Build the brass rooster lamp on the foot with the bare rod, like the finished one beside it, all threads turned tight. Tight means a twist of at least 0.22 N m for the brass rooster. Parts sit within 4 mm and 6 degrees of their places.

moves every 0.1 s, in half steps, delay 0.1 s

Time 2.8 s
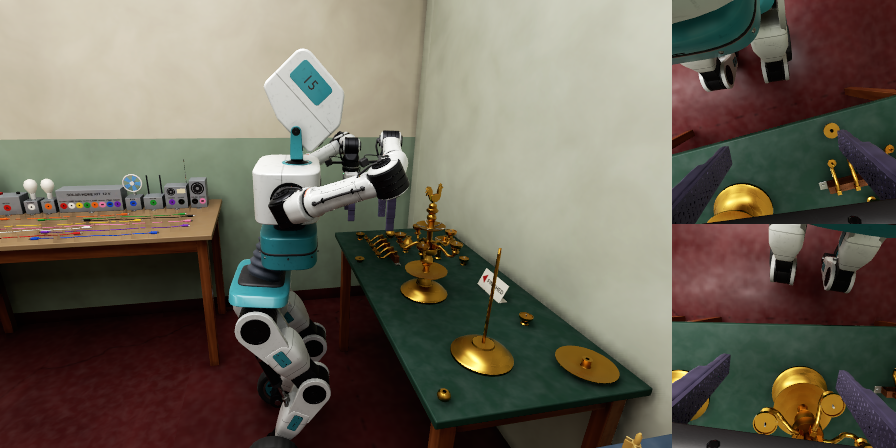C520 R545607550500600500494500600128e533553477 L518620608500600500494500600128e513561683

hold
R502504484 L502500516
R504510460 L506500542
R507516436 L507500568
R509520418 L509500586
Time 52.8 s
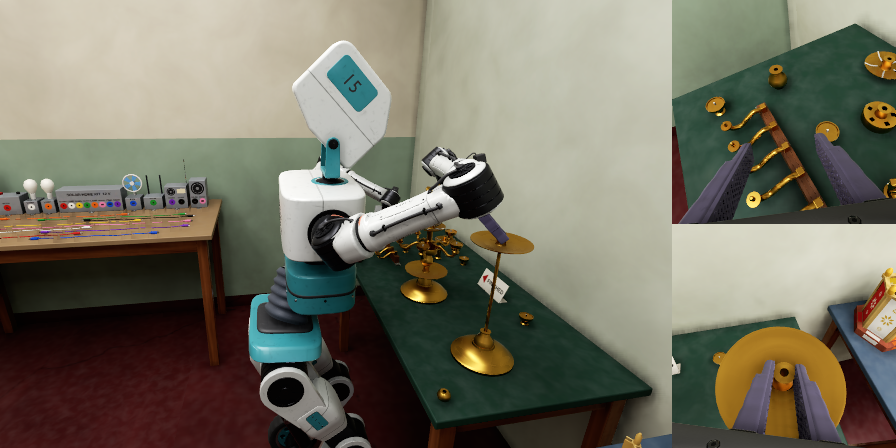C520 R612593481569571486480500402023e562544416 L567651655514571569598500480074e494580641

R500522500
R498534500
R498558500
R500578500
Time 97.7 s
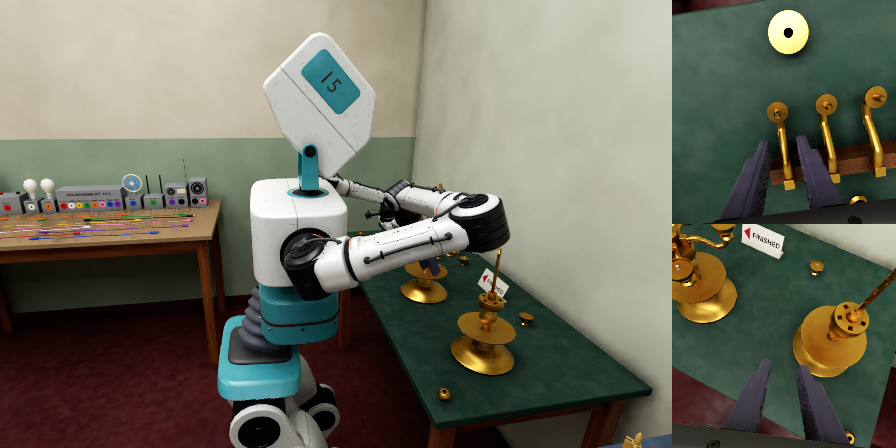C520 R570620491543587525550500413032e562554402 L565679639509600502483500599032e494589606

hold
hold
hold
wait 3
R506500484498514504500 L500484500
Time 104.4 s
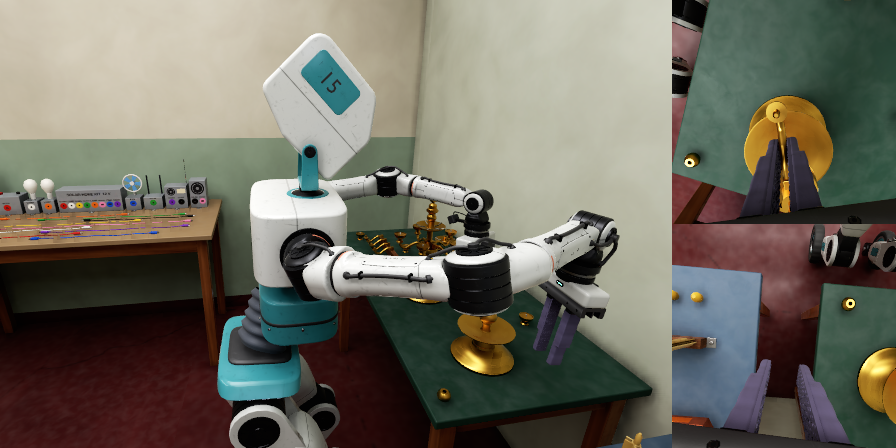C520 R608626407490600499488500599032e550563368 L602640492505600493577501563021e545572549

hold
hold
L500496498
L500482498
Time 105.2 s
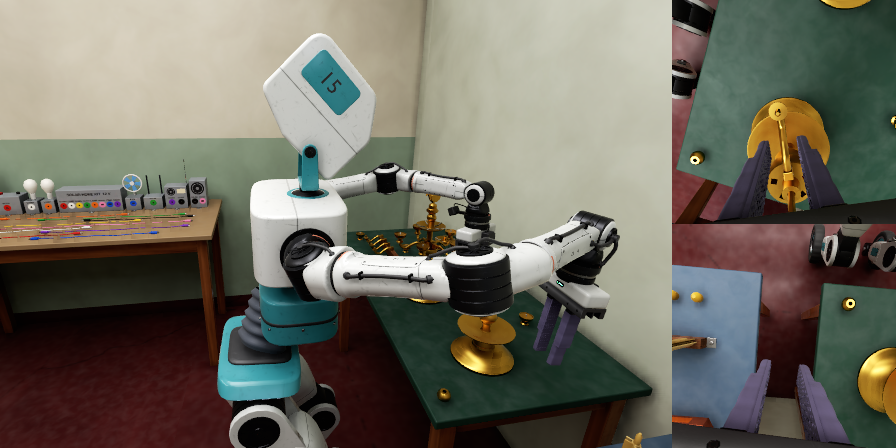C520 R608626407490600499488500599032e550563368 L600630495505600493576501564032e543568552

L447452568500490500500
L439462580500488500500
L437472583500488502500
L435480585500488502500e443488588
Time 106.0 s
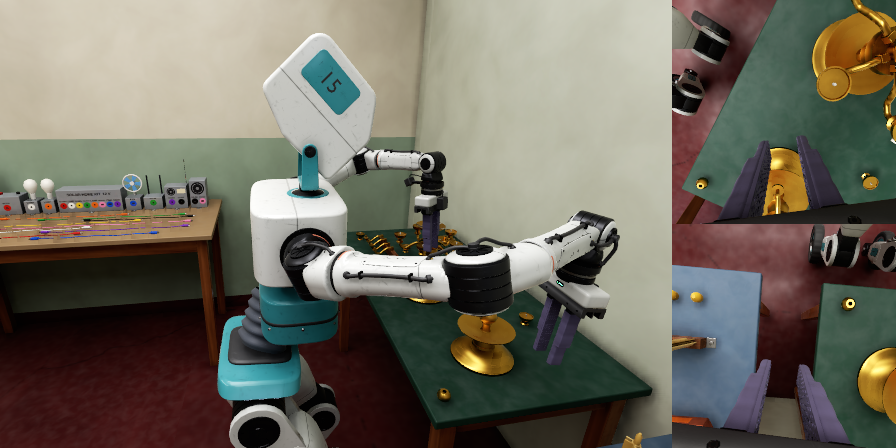C520 R608626407490600499488500599032e550563368 L574619530507600494564500577032e519563588

L437492589500486502500e419508563
L439494592502486502500e416510557
L441496592502486502500e416516549
L447500596500484502500e414520543
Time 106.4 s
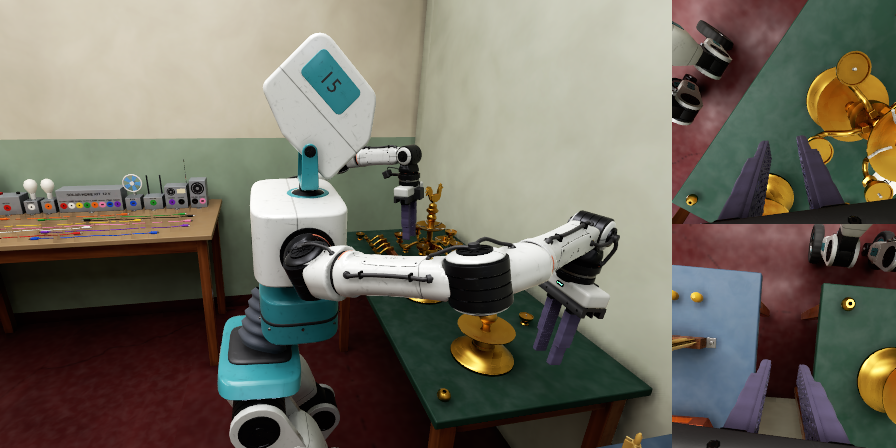C520 R608626407490600499488500599032e550563368 L561617549508600495555500583032e501566601

L453502598500484502500
L461508600502484500500
L469514602502484500500
L477522604502482502500
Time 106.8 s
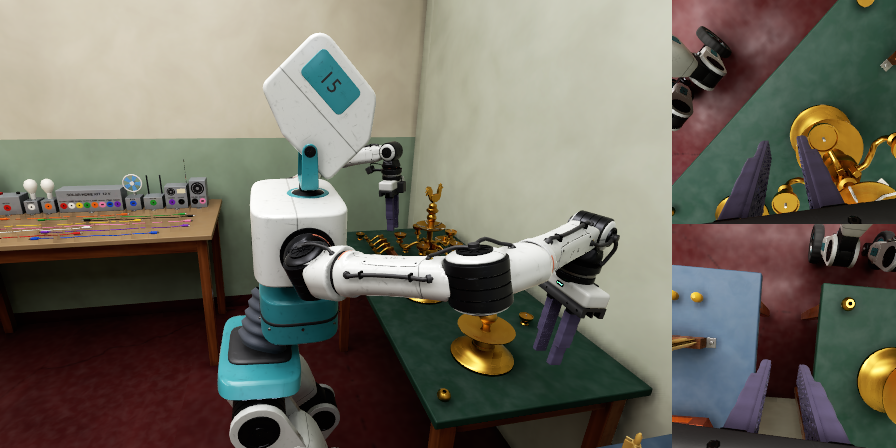C520 R608626407490600499488500599032e550563368 L552619571508600495544500590032e483572608

L487526604500482502500
L495532602500482500500
L501536602502482500500
L509540600502482500500
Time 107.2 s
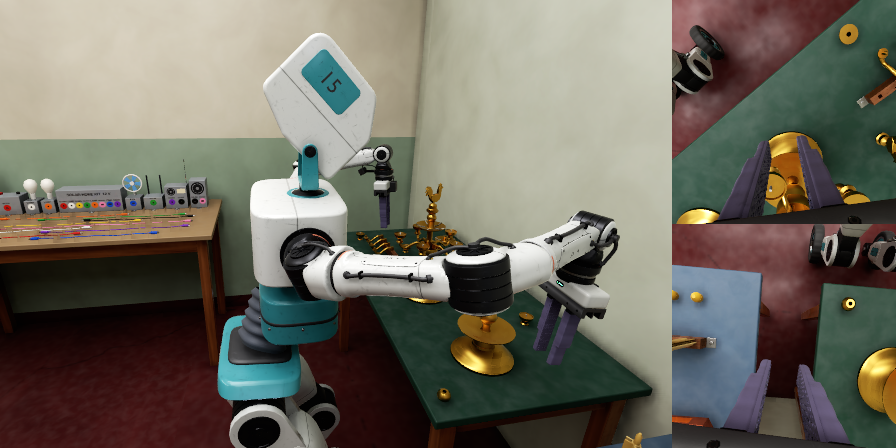C520 R608626407490600499488500599032e550563368 L551626593508600496532501595032e474577610

L515542598502482500500
L519544598502482500500
L523544592502484500500
L523540578502486500500e520494496
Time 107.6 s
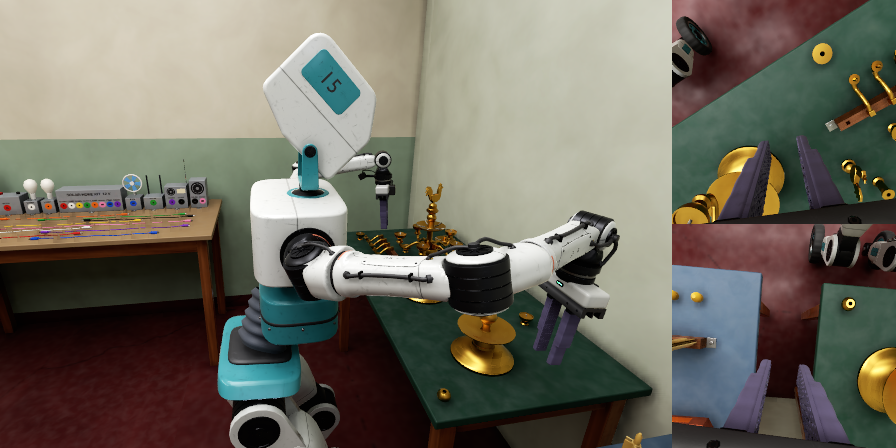C520 R608626407491600499488500599032e550563368 L554635615508600497519502598032e475579610

Re498496500 L520532560504490500500
L512514534504494498500
L506506510
hold
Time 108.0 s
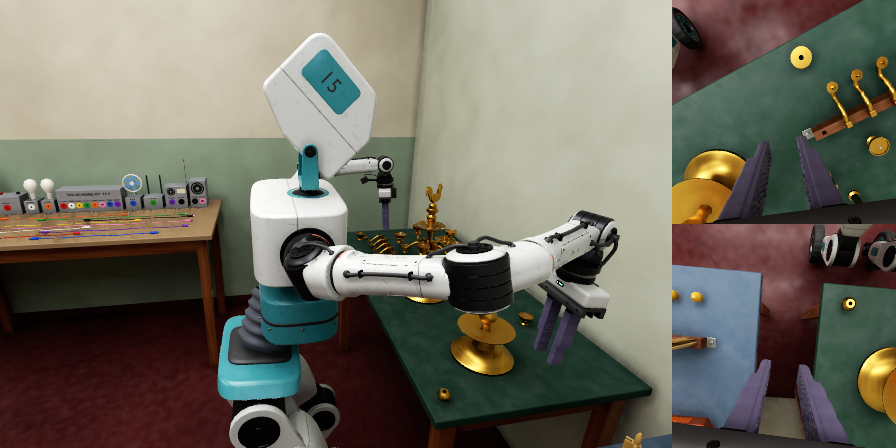C520 R608626407490600499488500599032e550562368 L557639623508600498514500599032e478578610

hold
hold
L500498500
hold
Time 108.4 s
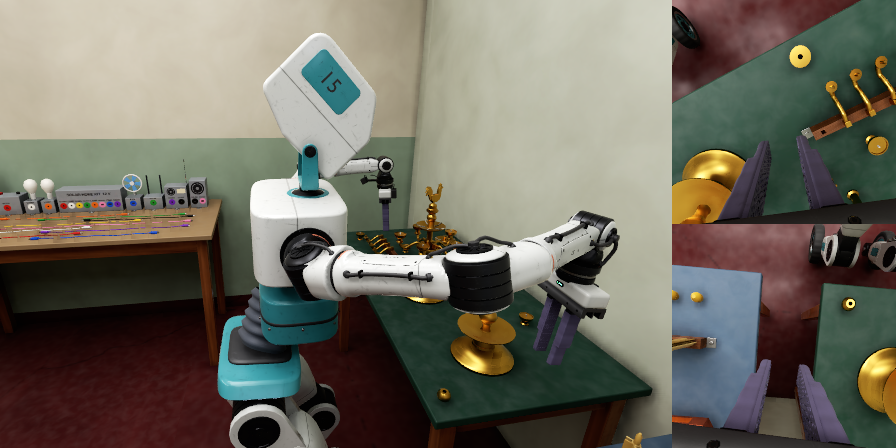C520 R608626407490600499488500599032e550562368 L557639623509600499514500599032e478578610

L500498500
hold
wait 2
B504500500
B517500500
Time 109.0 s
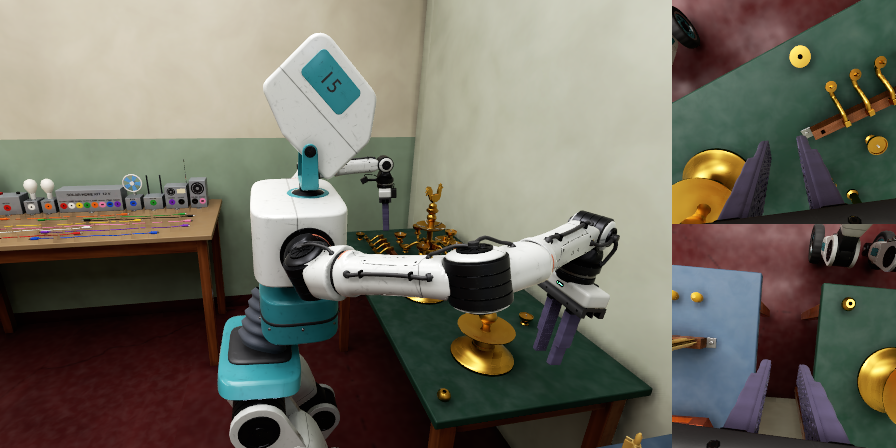C520 R608626407490600499488500599032e551562369 L557639623509600499514500599032e478578610

B533500500
B543500500
B542500500
B531500500
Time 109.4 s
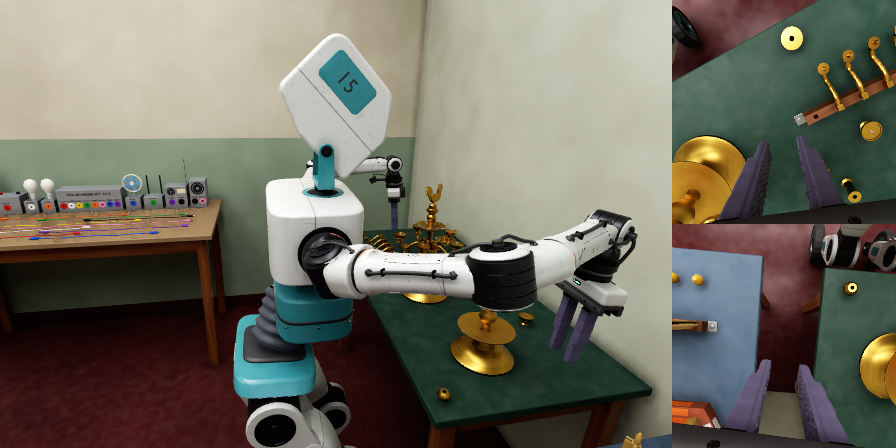C520 R622626409490600499488500599032e566562371 L572639625509600499514500599032e494578612

B515500500
hold
hold
hold
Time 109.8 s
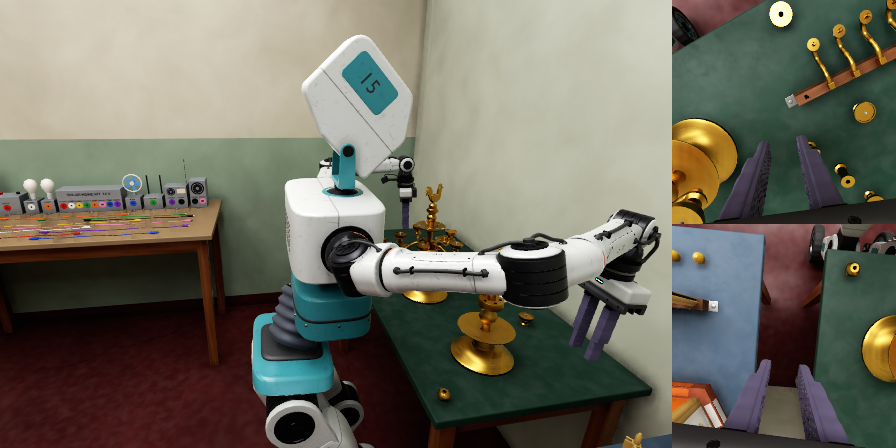C520 R628626411490600499488500599032e570562372 L577639626508600499514500599032e498578613

hold
hold
hold
L490514516500498500500
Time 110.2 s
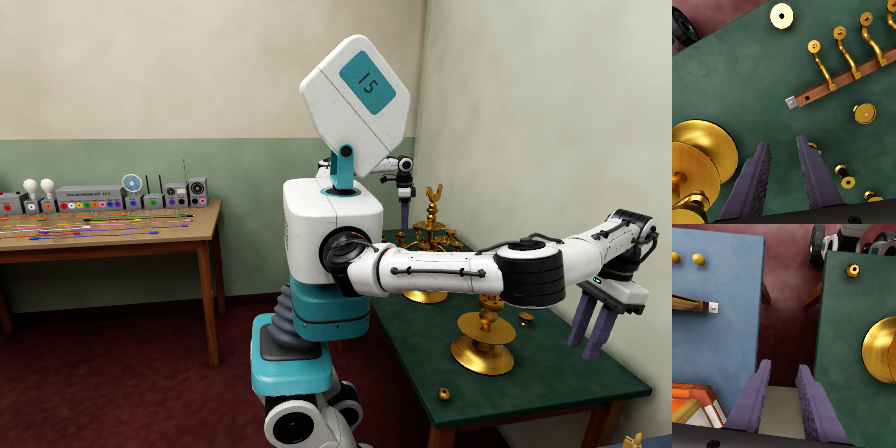C520 R628626410490600499488500599032e570562372 L577639626509600499514500599032e498578613

L480530534500494500500
L472544550500488500500
L468550558500484500500
L463552562500478500500
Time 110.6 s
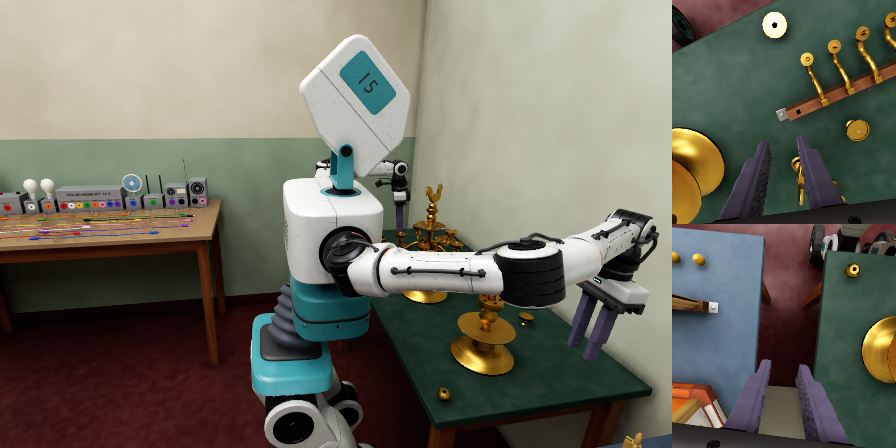C520 R628626410490600499488500599032e570562372 L572648636508600499506500600032e494580614

L463550564500472500500
L464548560500472500500
L468546552502474500500
L478544536502482500500
